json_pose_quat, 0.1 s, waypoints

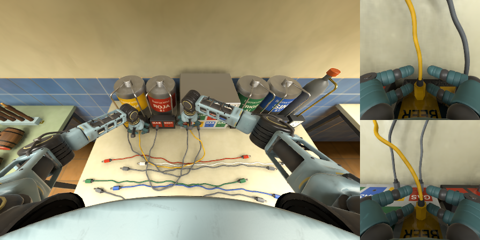R 496 -47 111, 4 0 -100, -2 100 0, 20, tips 19 -19 109, 19 17 108, -19 19 109, -19 -18 108. L 497 253 27, 4 1 -100, 0 100 1, 20, tips 19 19 109, 19 -17 109, -19 -19 109, -19 19 109. Base. Head 0 56. Camera 125 2 717, 56 0 -83, 0 -100 0
{"right": {"position": [0.496, -0.047, 0.111], "rotation": [0.018, -0.012, 1.000, 0.000], "gripper": 0.020, "thumb": [0.019, -0.019, 0.109], "index": [0.019, 0.017, 0.108], "middle": [-0.019, 0.019, 0.109], "ring": [-0.019, -0.018, 0.108]}, "left": {"position": [0.497, 0.253, 0.027], "rotation": [0.022, -0.001, 1.000, 0.003], "gripper": 0.020, "thumb": [0.019, 0.019, 0.109], "index": [0.019, -0.017, 0.109], "middle": [-0.019, -0.019, 0.109], "ring": [-0.019, 0.019, 0.109]}, "base": [0.000, 0.000, 0.000], "head": [0.000, 0.977]}

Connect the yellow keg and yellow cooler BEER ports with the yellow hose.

{"right": {"position": [0.495, -0.048, 0.111], "rotation": [0.018, -0.011, 1.000, 0.001], "gripper": 0.027, "thumb": [0.019, -0.021, 0.109], "index": [0.019, 0.022, 0.109], "middle": [-0.019, 0.022, 0.109], "ring": [-0.019, -0.022, 0.109]}, "left": {"position": [0.496, 0.253, 0.027], "rotation": [0.021, -0.005, 1.000, 0.000], "gripper": 0.028, "thumb": [0.019, 0.021, 0.109], "index": [0.019, -0.022, 0.109], "middle": [-0.019, -0.022, 0.109], "ring": [-0.019, 0.023, 0.110]}, "base": [0.000, 0.000, 0.001], "head": [-0.007, 0.963]}
